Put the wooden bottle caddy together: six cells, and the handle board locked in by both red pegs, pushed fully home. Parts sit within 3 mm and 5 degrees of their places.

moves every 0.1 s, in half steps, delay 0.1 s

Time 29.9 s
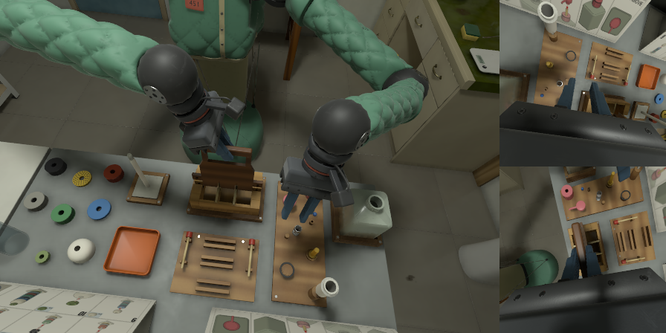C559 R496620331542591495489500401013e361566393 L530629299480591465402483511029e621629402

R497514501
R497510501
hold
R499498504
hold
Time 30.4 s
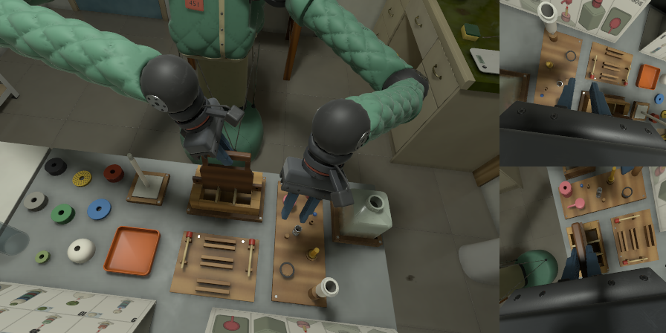C559 R496623331542591495489500401013e361569392 L530629299480591465402483511029e621629402

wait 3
R497496501500502500500
hold
R499498502500498500500
hold
hold
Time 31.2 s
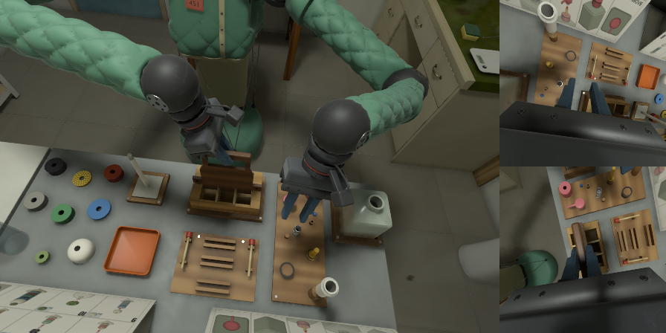C559 R496623331542591496489500401013e361569392 L530629299480591465402483511029e621629402

R497496503498498499500
hold
hold
hold
R499498504
hold
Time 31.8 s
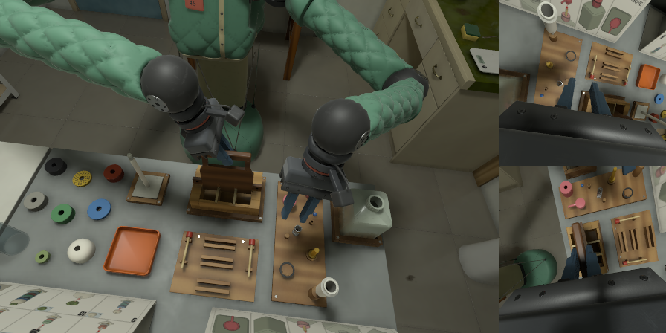C559 R496624331542591496490500401013e361569392 L530629299480591465402483511029e621629402

R497500503
R497502501
R497502501
R499504502
R499506502
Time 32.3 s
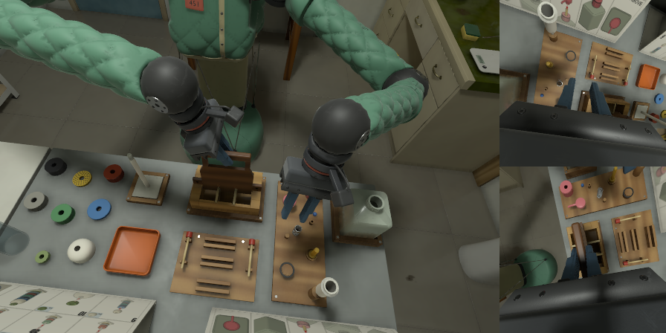C559 R496624331542590496490500401013e360570392 L530629300480591465402483511029e621629402

hold
hold
R501498503
R501492503499502502500
R499488502500504500500
R497486503500504500500
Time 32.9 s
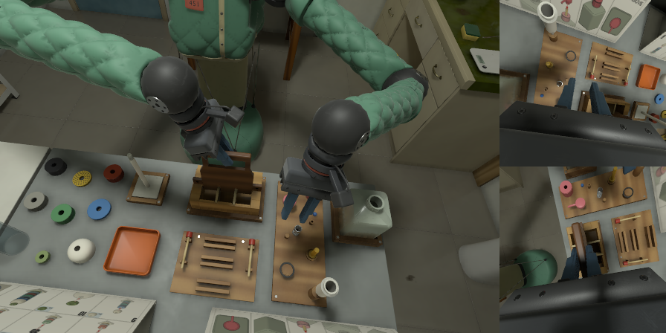C559 R496624331542591495489500401013e361569392 L530629299480591465402483511029e621629402

R497492503
hold
R499502502500498500500
R499500502500496500500
hold
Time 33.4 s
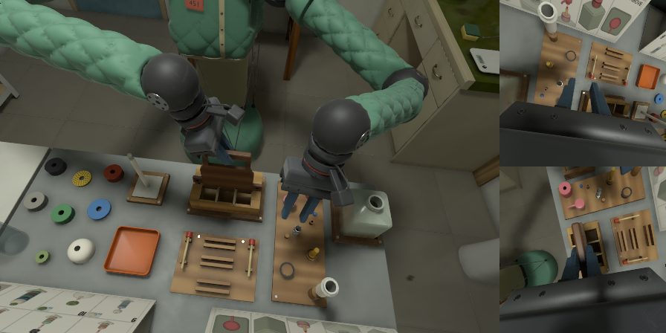C559 R496623331542591495488500401013e361569392 L530629300480591465402483511029e621629402

R497496503
hold
hold
R497498501
hold
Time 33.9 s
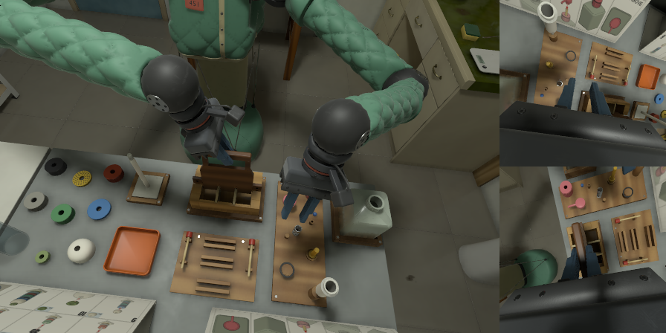C559 R496624331542591496489500401013e361569392 L530629299480591465402483511029e621629402

R499500502
R499500502
R497502501
R497502501
hold
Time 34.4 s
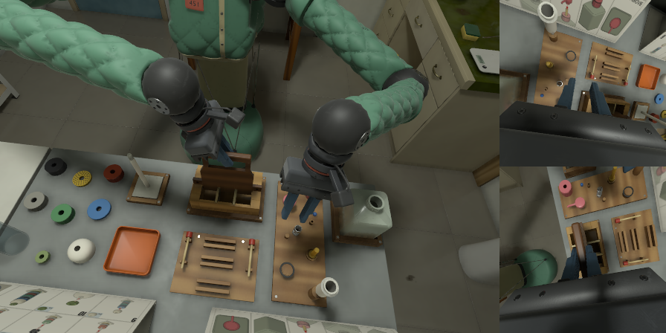C559 R496625331542591496489500401013e361570392 L530629299480591465402483511029e621629402

hold
hold
R499502504
R497508501
R497514501
R497516501
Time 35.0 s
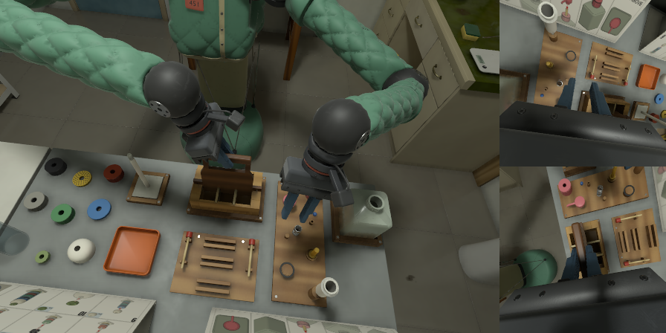C559 R496627331542591496489500401013e361571391 L530629299480591465402483511029e621629402

R499514504e509514492
R497508503e511510493
R499504502
R497502501
hold
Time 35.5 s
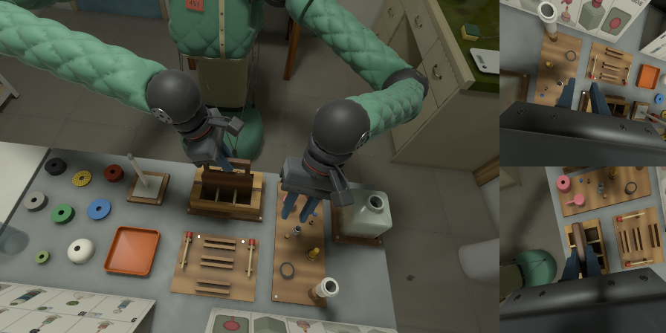C559 R496630331542591496489500401013e361571391 L530629300480591465402483511029e621629402

hold
hold
R499502502500500500519 L497496501500500500504
hold
hold
hold
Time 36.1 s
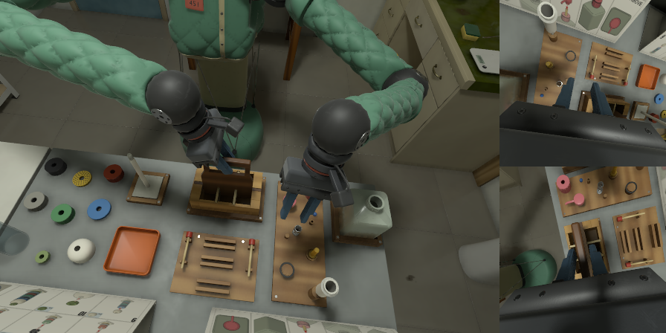C559 R496631331542591496489500401032e361572391 L530629299480591465402483511033e620629402

hold
hold
R492482504500502500500
R482460503501504498500
R471444499501508498500
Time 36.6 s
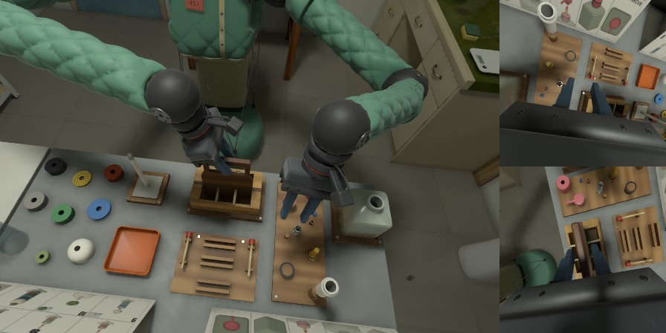C559 R495627331542591495488500401032e359570392 L530629299480591465402483511033e620629402

R462438495501516498500
R465454485503526499500
R471480472503534497500
R474500463503538497500e501492503
R474508463505538497500
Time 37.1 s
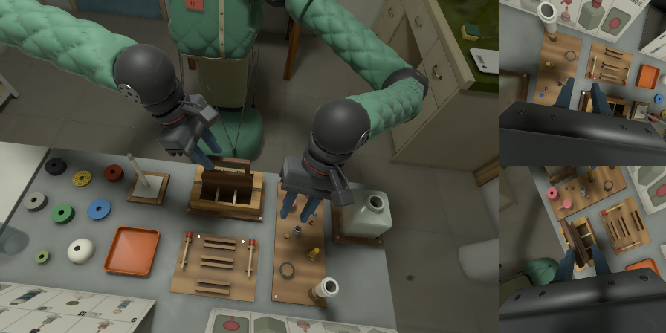C559 R488619326542590488467503406032e355565396 L530629299480591465402483511033e621629402

R476506463505538497500
R475506465503538497500
R475506465503538497500
R473508465503538497500
R474508463503538499500
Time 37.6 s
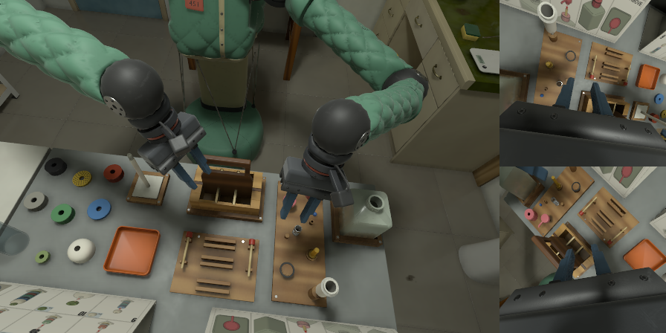C559 R480622314538589476434508425032e354561398 L530629299480591465402483511033e621629402

R473508465504538499500e519492493
R475508465503538497500e521490494
R476514468503538497500e519498491
R475520471503540497500 L491502501
R477524472503540497500 L475514499
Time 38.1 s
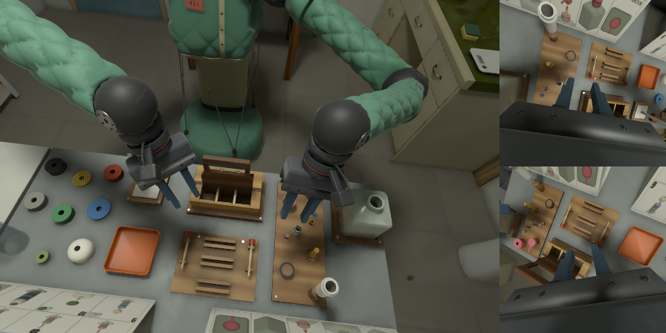C559 R474626305530590468412513454032e357557398 L529629299480591465402483511033e620629402

R480532477503538497500 L456530499
R483540480505538497500 L438542498
R487554488504538499500 L432554496
R492568498503536499500e538514478 L440564496
R498578506503534499500e539518476 L454570499
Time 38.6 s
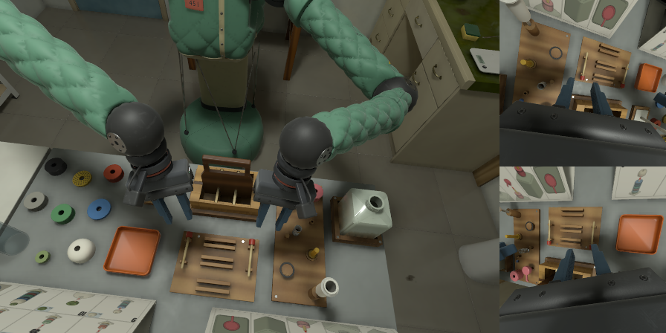C559 R471638300521591463402516484032e361557397 L516640298480591465402483511033e614634398

R503582509503532499500e539526474 L468572501
R503578511503528499500e535532473 L481566500
R501562509503522499500e530530478 L493550502
R500536506501514498500 L497528503
R498514506 L499510504
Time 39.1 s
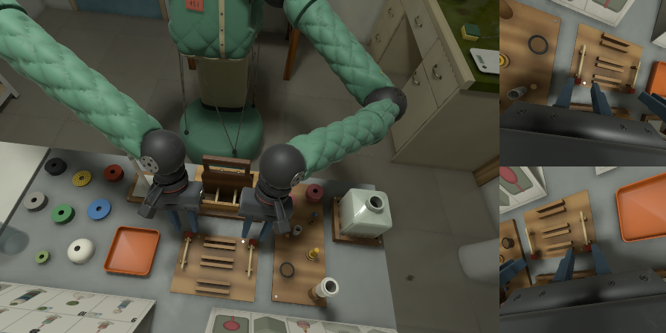C559 R471658301512591461402517510032e369559392 L511658298480591465402483511033e611643399

R498500506500502500500
hold
hold
hold
hold
R500498500 L497496501
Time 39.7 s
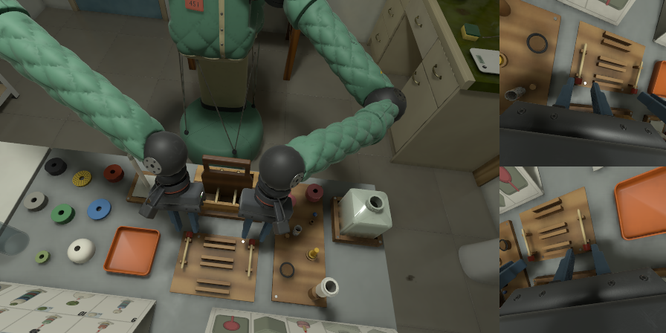C559 R471659302512591461402517511032e369559392 L511658298480591465402483511033e611643399

hold
hold
hold
R499516504 L499510502
R499538504 L499522504
R499548502500498500500 L499534504500498500500
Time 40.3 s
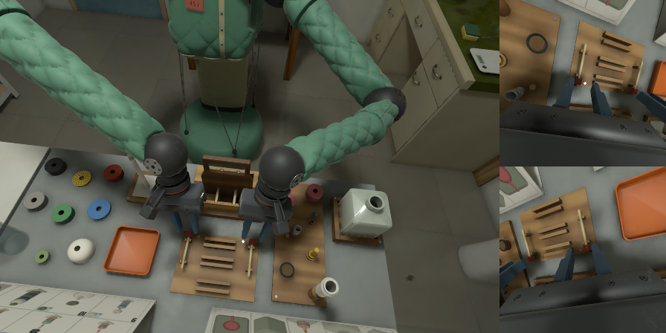C559 R472662302512591461402517511032e370562391 L511660298480591465402483511033e612644399

R497540501 L499536502
R497524503 L499530504
L499522504
L497512503
hold
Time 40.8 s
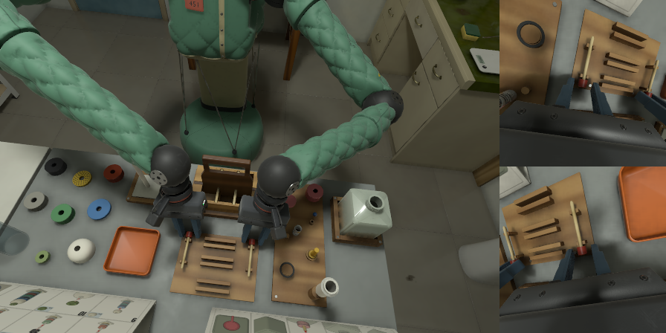C559 R472669302512591461402517510032e370565390 L511669298480591465402483510033e612647401

hold
hold
R499498502500500500468 L499496502500500500468
hold
hold
hold
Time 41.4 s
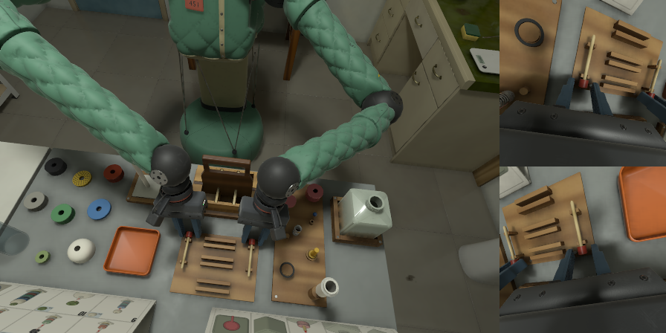C559 R472669302512591461402517510024e370565390 L511669298480591465402483510023e612647401

hold
hold
R497482503 L499482502
R495458503e501492503 L501458503
R491428503e495478509 L504428501
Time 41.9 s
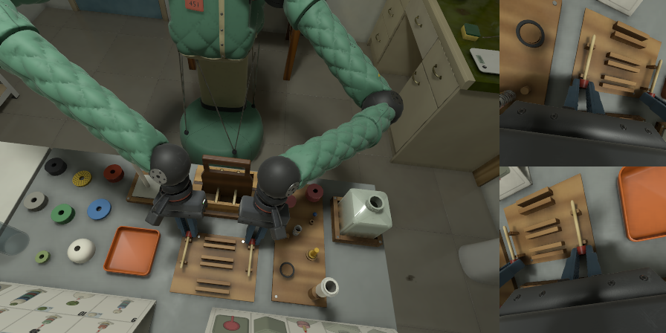C559 R471666302512591461402517510014e370563391 L511666298480591465402483510014e612646400

R488402505e489470515 L508402500
R484386510e483466520 L513386506
R483386520e480464523 L516384517
R489400543e477462526 L515396540
R496422574e476460530 L514420569
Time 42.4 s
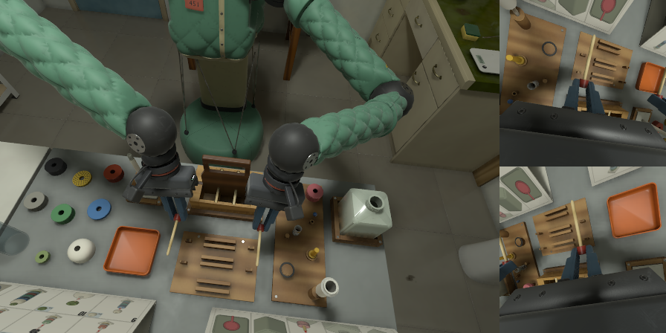C559 R468641305512591461402517510014e365552397 L514641300480591464402482510014e613636398

R501450599e478464531 L517448595
R508476611e482470526 L514474611
R510494616e485476522 L510492616
R511500614e490480518 L509498614
R510502616e492480519 L510502616
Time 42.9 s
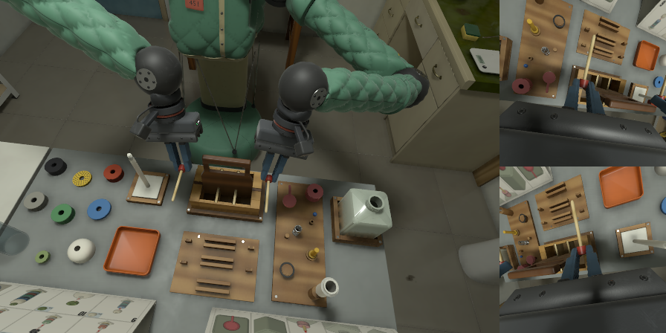C559 R470632332512591460402517510014e358540407 L518632326480591464402483510014e625632407

R510502618e495478517 L509504620
R512512617e501484511 L508512617
R515526609e511492499 L504526610
R517548593e522504484 L498548596
R518568570e530518470 L493568575
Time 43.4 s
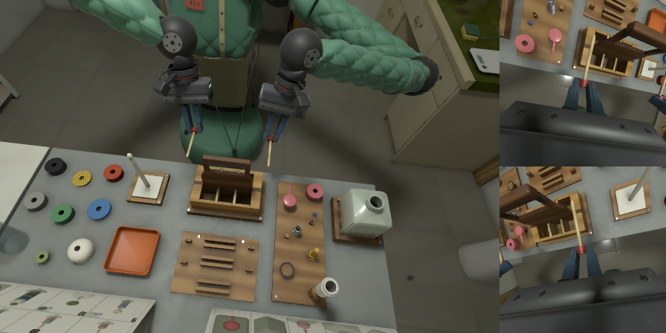C559 R474637361512591461402517510014e356532413 L521636356480591464402483510014e637633420

R517582547e536534457 L488584553
R517590526e539546449 L484590531
R513580512e536548452 L485580514
R511566505e529546459 L487568509
R506538502e519532472 L490538505
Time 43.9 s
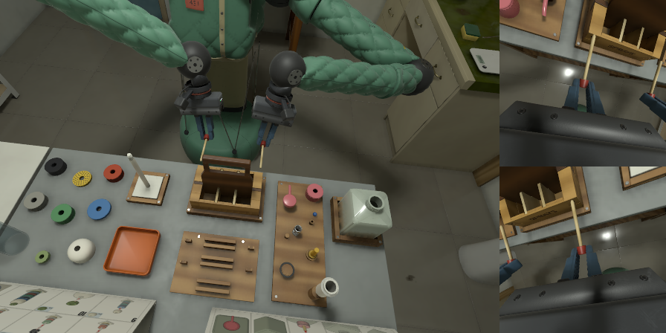C559 R479660370512591461402517510014e366541402 L518659365480591465402483510014e641641429

R501516503e509518484 L494514505
hold
hold
hold
R499496497498498499500 L499500497
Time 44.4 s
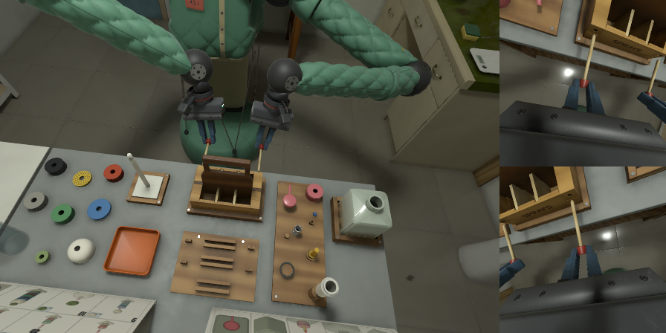C559 R479662370512591461402517510014e367543401 L517661366480591465402483510014e641642430

R497498495 L497502495
R497498495500498500500 L497500495
R497496495 L497498495
R497496495 L497496495
R497498495 L497496495
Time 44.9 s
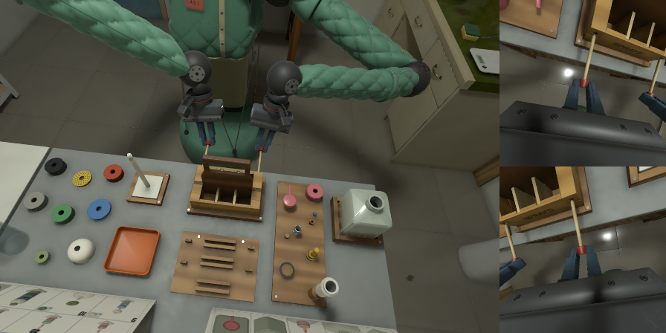C559 R479662368513591461402517509014e367543401 L517662364480591465402483510014e641643429

R497498495 L497496495
R497498495 L497496495
L499496497
hold
hold
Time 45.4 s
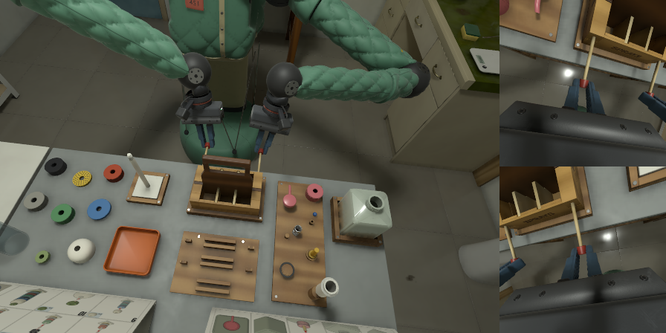C559 R479662366513591461402517509014e366544401 L517662363480591465402483510014e640643428

R499496502
L498498499
R498498493 L496498492
R496498484 L494496486500498500500
R497498476e504508495 L494496477
R496496472e504508495 L497496470
R495496469e502512492 L496496465
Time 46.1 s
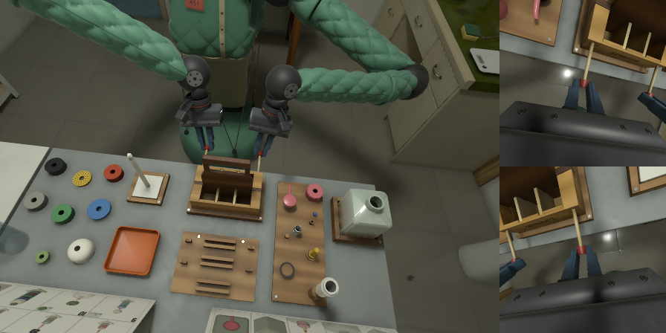C559 R478662363513591461402517509014e366544401 L516662359480591465402482510014e639644427

R494496467e500514492 L495496467
R494498471e500514492 L494496471
R496498474e503514490 L496496474
R495498475e503514490 L495496475
R496498478e503514490 L496496478
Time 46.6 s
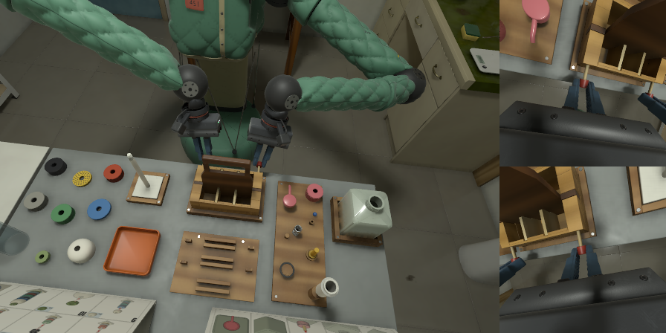C559 R477662354513591461402517509014e366546400 L516662350480591465402482509014e635644422

R496496480e502514492 L496498480
R496496484e502512492 L496496484
R497498489e502510492 L497496489
R499496491 L499496491
hold
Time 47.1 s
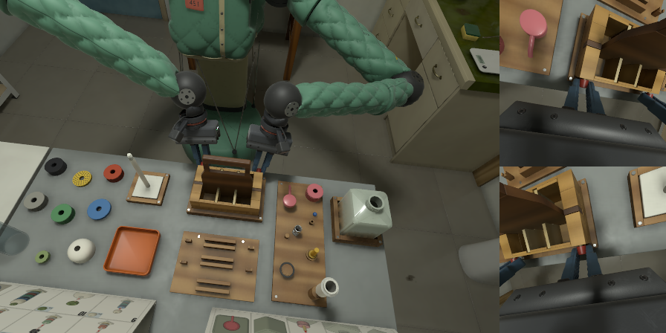C559 R477662349513591461402517509014e366546400 L515662345480591465402482510014e633645420

L499498497
R498498499
hold
R498498499498500499518 L498498499498500499518
hold
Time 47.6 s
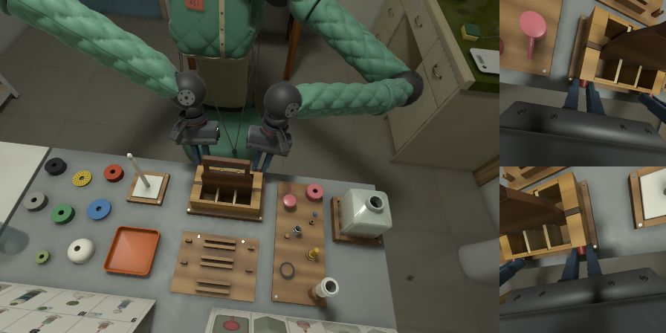C559 R477662349513591461402517509014e366547400 L515662345480592465402482510014e633645420

L498498499
hold
R499494504 L499494502
R500480515 L500480513
R498464527 L503464524
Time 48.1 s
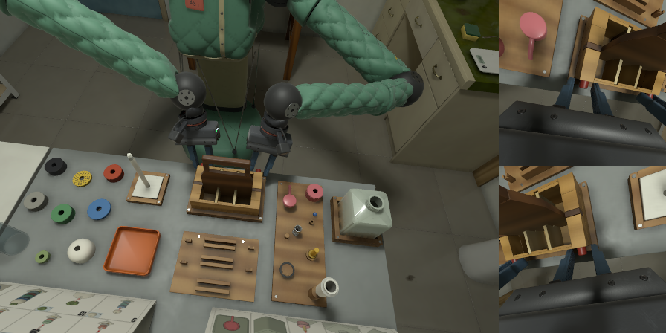C559 R477662349513591461402517509032e365546400 L515662345480591465402483510032e633645420

R490444539e485474521 L512444535500500500500
R481432547e475464532 L522428543
R477426547e467464538 L529424542
R476432545e467470538 L530430539
R477444535502500501500e472478529 L525444529
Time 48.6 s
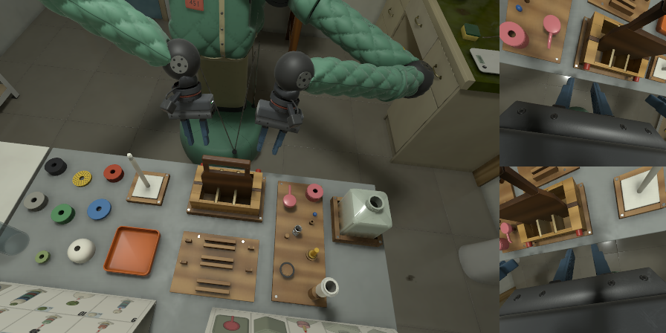C559 R473644360513591460402518508032e357535411 L522644355480591464402482510032e639636424

R485462522e483490516 L517462520
R493482510e495500503 L507480511
R496494505
hold
hold
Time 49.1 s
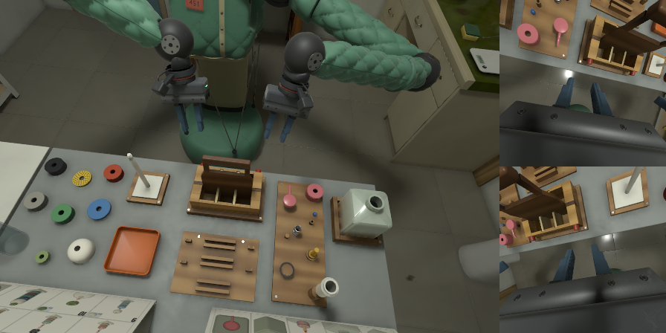C559 R471640363513591461402517509032e355533414 L524639358480591465402482510032e641633426

hold
hold
hold
hold
hold
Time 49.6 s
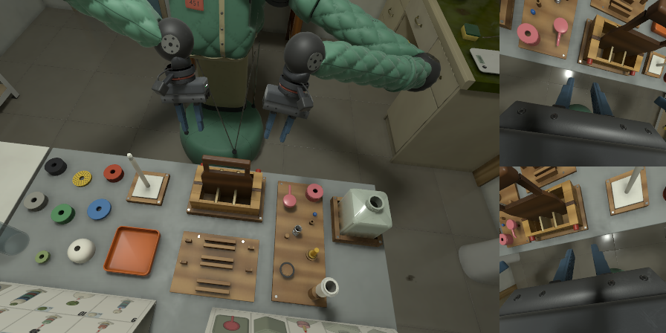C559 R471640363513591461402517509032e355533414 L524639358480591465402483510032e641633426

hold
hold
hold
hold
hold
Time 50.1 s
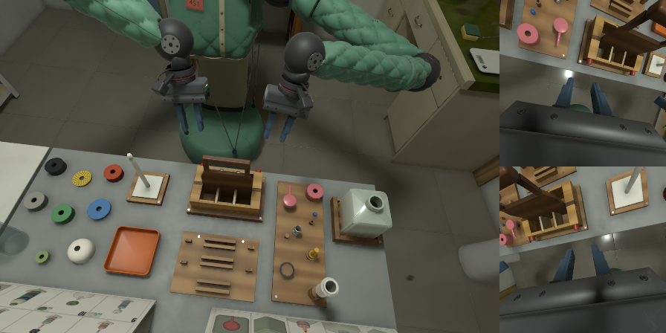C559 R471640363513591461402517509032e355533414 L524639358480591465402483510032e641633426

done
